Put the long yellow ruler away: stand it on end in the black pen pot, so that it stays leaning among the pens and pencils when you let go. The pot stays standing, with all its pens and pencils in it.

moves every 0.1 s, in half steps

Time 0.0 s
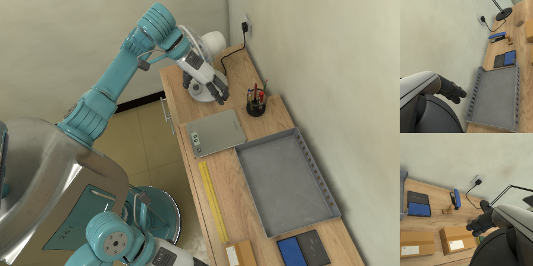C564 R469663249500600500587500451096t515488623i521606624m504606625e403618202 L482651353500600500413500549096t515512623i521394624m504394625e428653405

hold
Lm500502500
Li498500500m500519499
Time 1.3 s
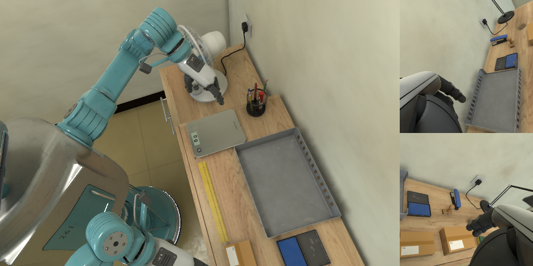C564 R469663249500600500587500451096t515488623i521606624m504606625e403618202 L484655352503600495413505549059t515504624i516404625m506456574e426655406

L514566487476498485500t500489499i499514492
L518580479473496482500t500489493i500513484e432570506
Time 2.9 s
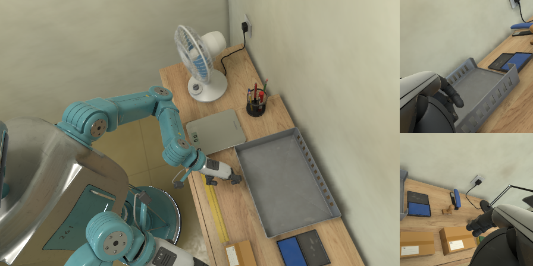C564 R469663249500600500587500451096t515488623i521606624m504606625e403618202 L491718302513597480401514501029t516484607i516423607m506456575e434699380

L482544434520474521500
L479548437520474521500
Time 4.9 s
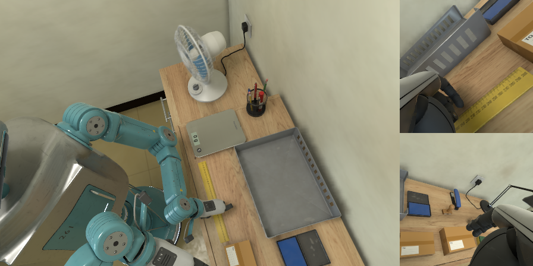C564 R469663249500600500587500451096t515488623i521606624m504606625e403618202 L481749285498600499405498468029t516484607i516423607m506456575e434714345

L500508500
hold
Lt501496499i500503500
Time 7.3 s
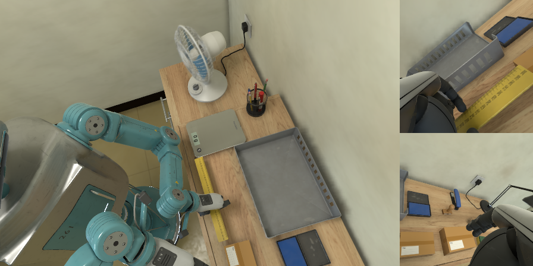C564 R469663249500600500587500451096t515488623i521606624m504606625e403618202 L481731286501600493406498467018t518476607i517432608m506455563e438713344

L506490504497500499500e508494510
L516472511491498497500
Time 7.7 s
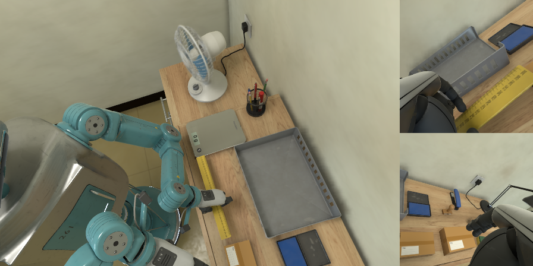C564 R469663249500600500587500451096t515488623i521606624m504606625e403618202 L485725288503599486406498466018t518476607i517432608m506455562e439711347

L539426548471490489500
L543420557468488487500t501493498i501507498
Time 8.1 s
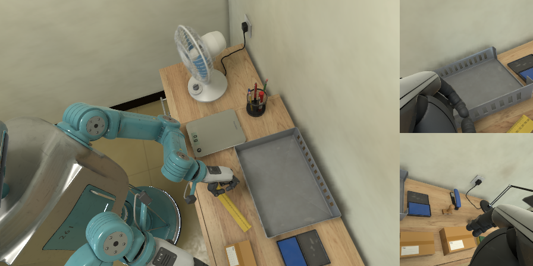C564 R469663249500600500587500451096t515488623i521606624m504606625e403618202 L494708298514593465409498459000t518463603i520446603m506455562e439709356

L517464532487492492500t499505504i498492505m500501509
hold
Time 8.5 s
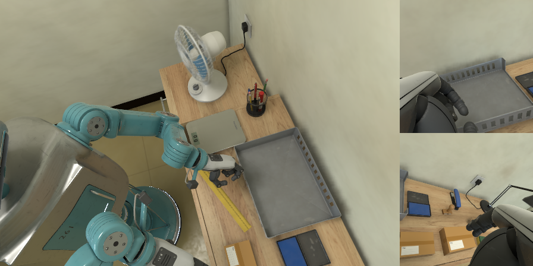C564 R469663249500600500587500451096t515488623i521606624m504606625e403618202 L496704302518590460410498456005t517468607i518439608m506457572e439708359

L504522499505498503500t500509501i499491500m500500502
L509542497509496503500t499513501i499486500m500500502
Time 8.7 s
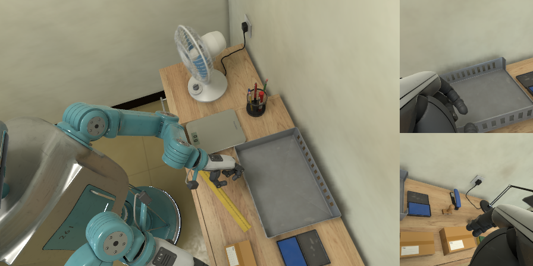C564 R469663249500600500587500451096t515488623i521606624m504606625e403618202 L497705302518590461410499456011t518471607i517435608m506457573e438708359

L513564489513492506500t498511501i499488500
L511578484516490509500t498507500
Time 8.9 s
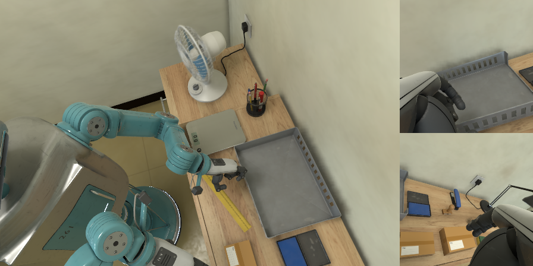C564 R469663249500600500587500451096t515488623i521606624m504606625e403618202 L498712302517592466412499453024t517480607i517425608m506457574e437709358

L507586472520488514500
L501588466522486516500
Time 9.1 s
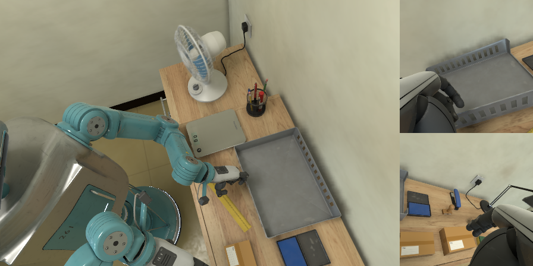C564 R469663249500600500587500451096t515488623i521606624m504606625e403618202 L499721299513595473414498449028t516483607i516423608m506457574e437711354

L492582463523486518500
L487570467523486520500t501501499e512504441
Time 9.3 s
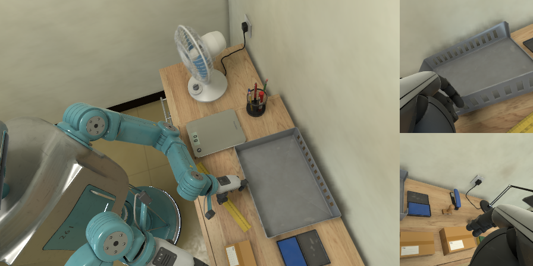C564 R469663249500600500587500451096t515488623i521606624m504606625e403618202 L498730296509598482417497445028t515483607i516423608m506457574e438712348

L485556473523488518500
L485542480519490513500
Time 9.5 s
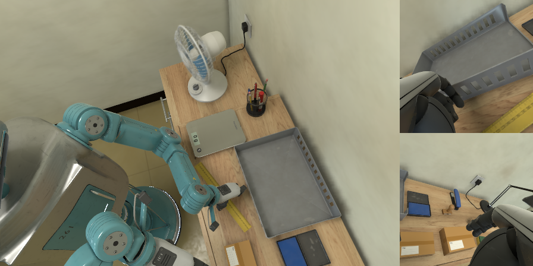C564 R469663249500600500587500451096t515488623i521606624m504606625e403618202 L496736293503600491420496440029t516483607i516423608m506457574e439712342

L487530487514492510500
L492520490509494508500e494504470
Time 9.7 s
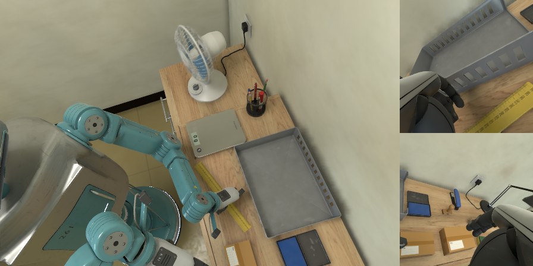C564 R469663249500600500587500451096t515488623i521606624m504606625e403618202 L494740292499600496422497438029t517483607i516423608m506457574e439712338

L496512495
hold
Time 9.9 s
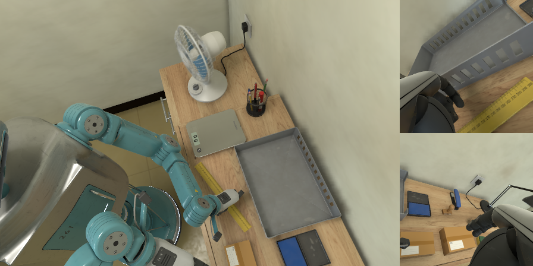C564 R469663249500600500587500451096t515488623i521606624m504606625e403618202 L494741291497600498423497437029t517483607i516423608m506457574e438713336

hold
L500502500
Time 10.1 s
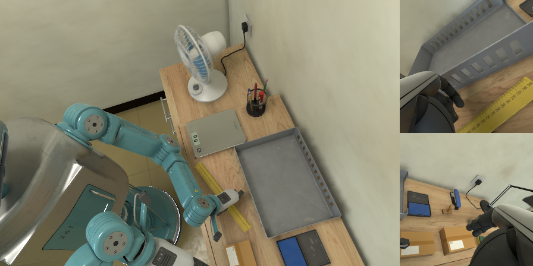C564 R469663249500600500587500451096t515488623i521606624m504606625e403618202 L494741291498600498423497437029t517483607i516423608m506457574e438713336

L500514500
L498528501502500499500
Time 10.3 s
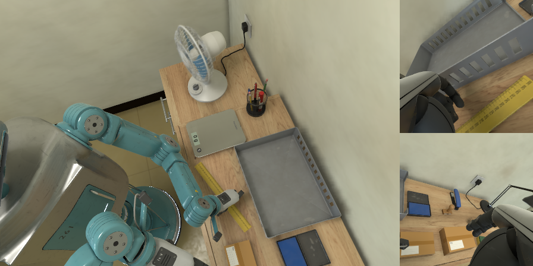C564 R469663249500600500587500451096t515488623i521606624m504606625e403618202 L494743291498600498423497437029t517483607i516423608m506457574e438713336

L498532501
L499530498
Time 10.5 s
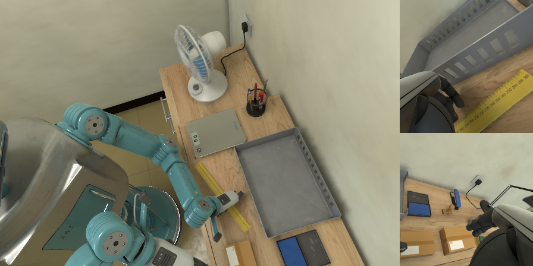C564 R469663249500600500587500451096t515488623i521606624m504606625e403618202 L494747292498600499423497437029t517483607i516423608m506457574e437714336

L500522500
L500516500
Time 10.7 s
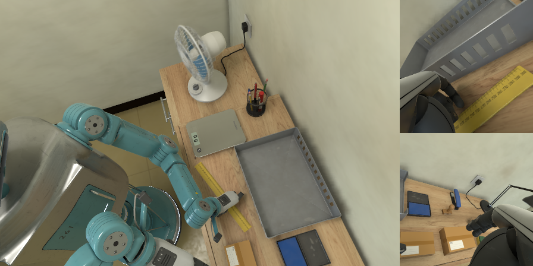C564 R469663249500600500587500451096t515488623i521606624m504606625e403618202 L494749291498600499423498437029t517483607i516423608m506457574e436714336

hold
hold
Lt500498500i500503501
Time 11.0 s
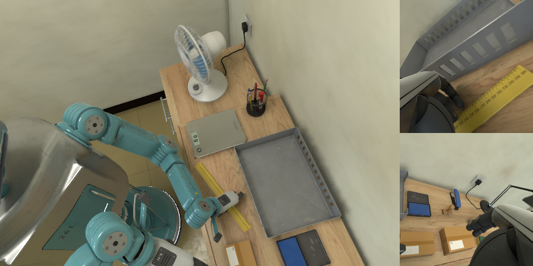C564 R469663249500600500587500451096t515488623i521606624m504606625e403618202 L494749291498600499423498437028t517483607i516423607m506457574e436714336

Lt501492500i501508501
Lt501488500i501512501
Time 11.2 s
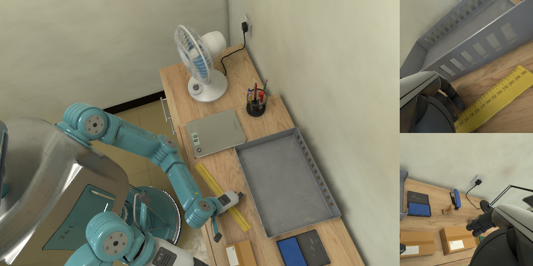C564 R469663249500600500587500451096t515488623i521606624m504606625e403618202 L494749291498600499423498437021t517479607i517428608m506457574e436714336

Lt501489499i501512500
Lt500493500i500505500
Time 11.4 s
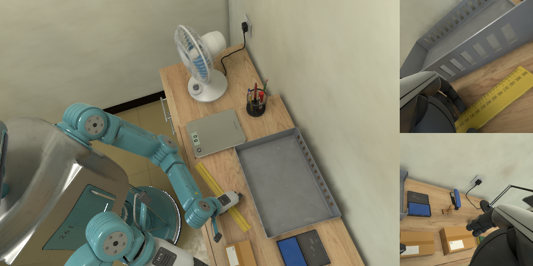C564 R469663249500600500587500451096t515488623i521606624m504606625e403618202 L494749291499600499423498437017t517476608i517431608m506457574e436714336

Lt500502498i501504498m500500499
Lt500497497i502508496m500500497
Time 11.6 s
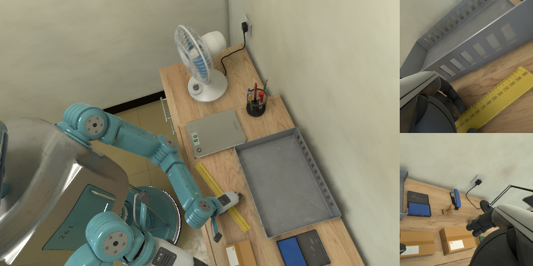C564 R469663249500600500587500451096t515488623i521606624m504606625e403618202 L494749291498600499423498437018t517477607i517432608m506457574e436714336

Lt500493496i502511495
Lt500491497m500500497
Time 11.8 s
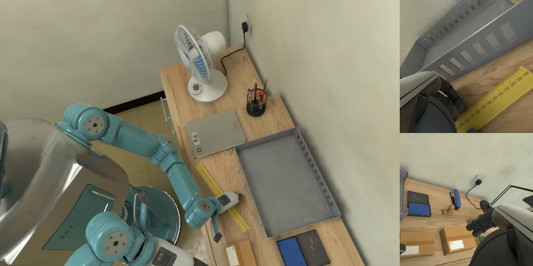C564 R469663249500600500587500451096t515488623i521606624m504606625e403618202 L494749291498600499423498437017t517477607i518432607m506457572e436714336

L500492500t500489496i502513495m500500497
L500482500m500500497
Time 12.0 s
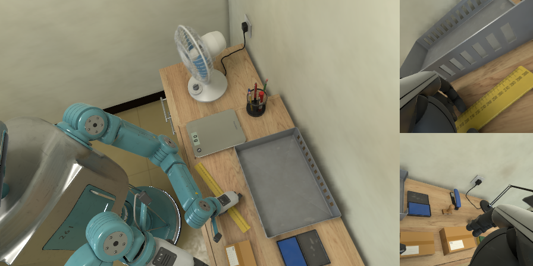C564 R469663249500600500587500451096t515488623i521606624m504606625e403618202 L494748291498600499423497437017t517477607i517433608m506457570e436714336

L500466500m500500497
L500454500497500499500
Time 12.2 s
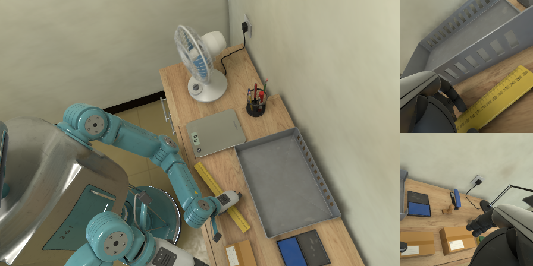C564 R469663249500600500587500451096t515488623i521606624m504606625e403618202 L493744291498600498422497437017t517477607i518433608m506457568e437714336

L502444499494500496500m500500497e488508477
L501440502494500496500e462520450
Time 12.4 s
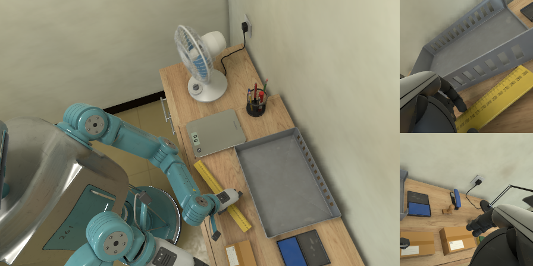C564 R469663249500600500587500451096t515488623i521606624m504606625e403618202 L494738291500600496422497437017t518477607i518433608m506456566e436714334

L496448501494498496500m500500497e459518446
L497458503496498495500e473510463
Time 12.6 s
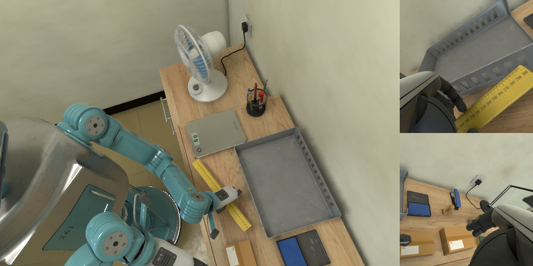C564 R469663249500600500587500451096t515488623i521606624m504606625e403618202 L493733291501600494423497436017t518477607i518433608m506456565e431716329

L501476502e487504481
L500492500499500498500m500499498
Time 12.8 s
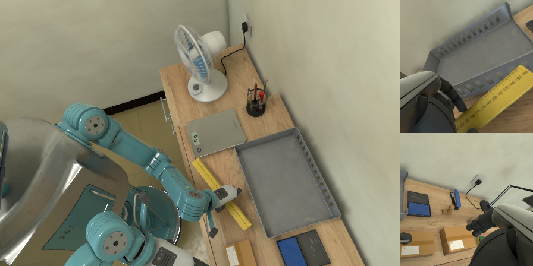C564 R469663249500600500587500451096t515488623i521606624m504606625e403618202 L494731291502600493423497436017t518477607i518433608m506456564e430717326

hold
L500500500
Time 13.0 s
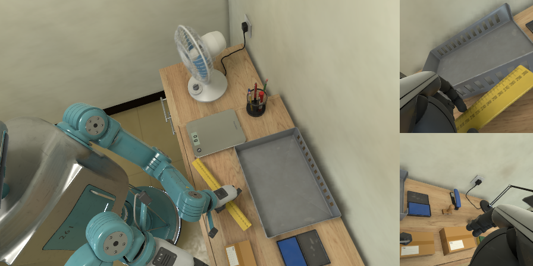C564 R469663249500600500587500451096t515488623i521606624m504606625e403618202 L493731291503600493423497437018t518477607i518433608m506456563e430717326

hold
L504490507497498499500
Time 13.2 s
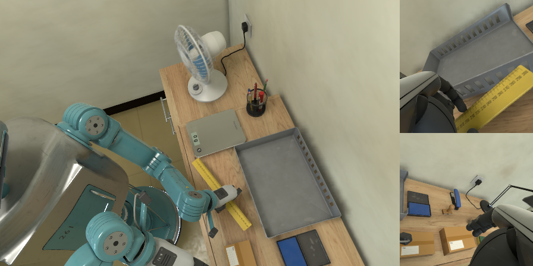C564 R469663249500600500587500451096t515488623i521606624m504606625e403618202 L494731291503600493423497436018t518477607i518433608m506456562e430717326

L510472516494496494500
L518450530487494487500
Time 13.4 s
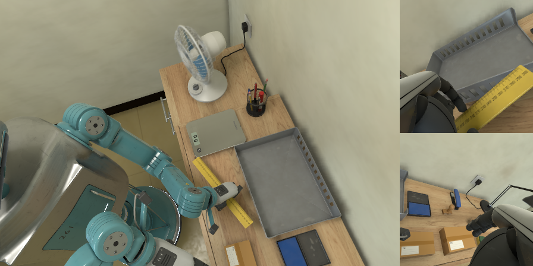C564 R469663249500600500587500451096t515488623i521606624m504606625e403618202 L495727293506599490424498435018t518477607i518433608m506456562e430717327

L523434543482492483500
L525424555476492479500
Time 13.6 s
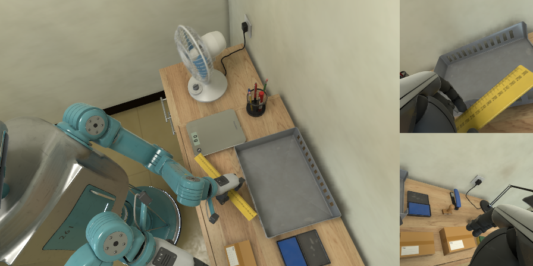C564 R469663249500600500587500451096t515488623i521606624m504606625e403618202 L498719298513598482426498433018t518477607i518433608m506456562e431716329

L526418565475490475500
L526416571475488475500
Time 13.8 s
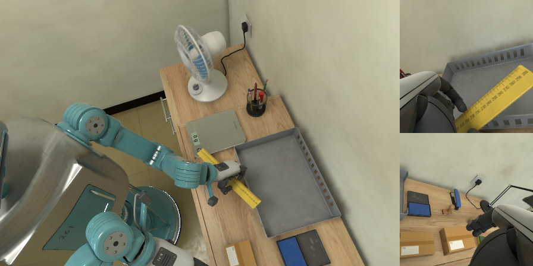C564 R469663249500600500587500451096t515488623i521606624m504606625e403618202 L501710305523594473428498431018t518477607i518433608m506456562e432716332

L527418575475488475500
L526422578474488473500
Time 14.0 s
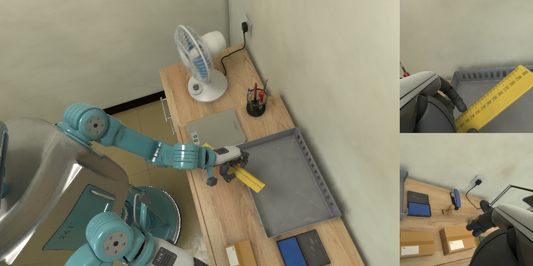C564 R469663249500600500587500451096t515488623i521606624m504606625e403618202 L505701313532588466431497428018t518477607i518433608m506456562e433716334

L525424580474488473500
L524426583474488473500
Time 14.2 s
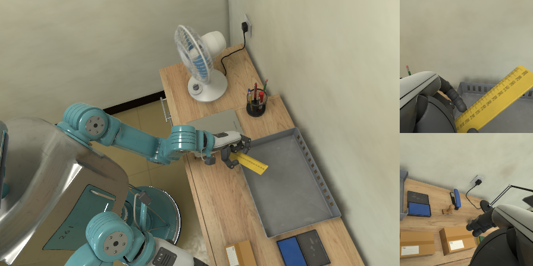C564 R469663249500600500587500451096t515488623i521606624m504606625e403618202 L508693321542581459434496425018t518477607i518433608m506456562e434715336

L522428583475488470500e510494524
L522430585475488470500
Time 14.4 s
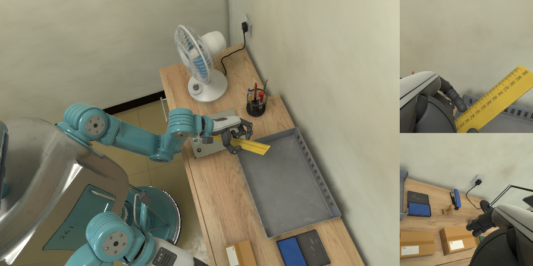C564 R469663249500600500587500451096t515488623i521606624m504606625e403618202 L510685330552571454436496423018t518477607i518433608m506456562e435715338

L523432587475488470500
L523434587475488470500
